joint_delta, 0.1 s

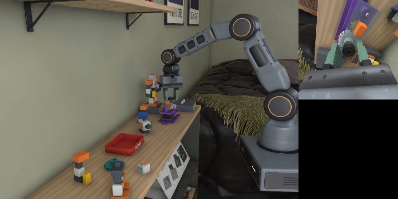R joints 28 22 94 -1 62 -137, 492 -244 101, 0 0 -100, 94 34 0, 37. Torso joints 428. Camera 461 999 414, 10 -96 -25, -99 -10 -2

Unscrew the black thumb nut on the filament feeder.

R504506495506498663500
